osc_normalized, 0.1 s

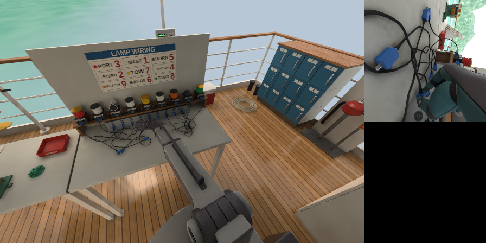R 820 104 56, 78 -10 -62, 12 99 -1, 0, tips 18 39 120, 16 63 122, 7 33 70, -8 29 64, -17 31 56. Base. Camera 27 135 836, 64 -31 -71, -44 -90 0

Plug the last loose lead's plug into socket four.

[0.052, -0.022, -0.005, -0.001, -0.001, 0.028, 0.99, 0.000, 0.000, 0.000, 0.000, 0.000, 0.000, 0.000, 0.000, 0.000, 0.000, 0.000, 0.000, 0.000, 0.000, 0.000, 0.000, 0.000, 0.000]
